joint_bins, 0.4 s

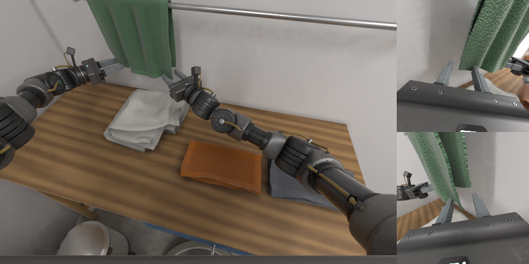R joints 51 7 -67 78 12 -20 45, 717 104 1010, 79 62 0, 62 -79 -1, 44. L joints 68 35 -72 32 -13 59 62, 789 323 1016, 56 -83 -1, -83 -56 1, 44. Torso joints 731. Base. Head 0 52. Camera 126 0 1420, 61 0 -79, 0 -100 0

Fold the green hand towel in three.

128 127 128 125 128 129 128 102 129 125 126 122 129 131 128 102 128 128 128 128 128 128
